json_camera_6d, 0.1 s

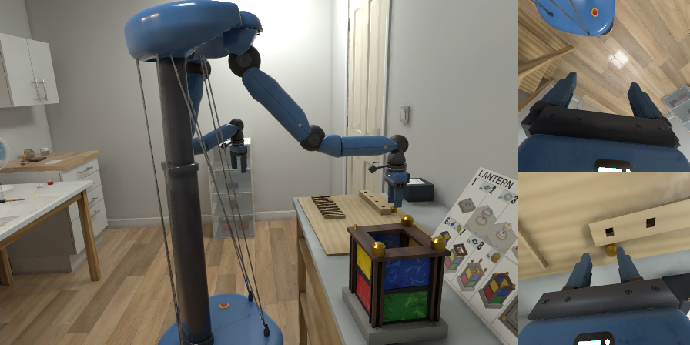R 525 114 1340, 5 97 24, -1 -24 97, 46. L -102 -20 1809, 5 97 24, -51 -18 84, 94. Base. Camera 512, -5 -97 -24
{"right": {"position": [0.525, 0.114, 1.340], "rotation": [-0.999, 0.048, -0.002, -0.013, -0.236, 0.972], "gripper": 0.046}, "left": {"position": [-0.102, -0.020, 1.809], "rotation": [-0.856, 0.163, -0.490, -0.514, -0.182, 0.838], "gripper": 0.094}, "base": [0.000, 0.000, 0.000]}

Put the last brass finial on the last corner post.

{"right": {"position": [0.527, 0.124, 1.356], "rotation": [-0.999, 0.042, -0.004, -0.014, -0.242, 0.970], "gripper": 0.046}, "left": {"position": [-0.102, -0.020, 1.809], "rotation": [-0.856, 0.163, -0.490, -0.514, -0.182, 0.838], "gripper": 0.094}, "base": [0.000, 0.000, 0.000]}
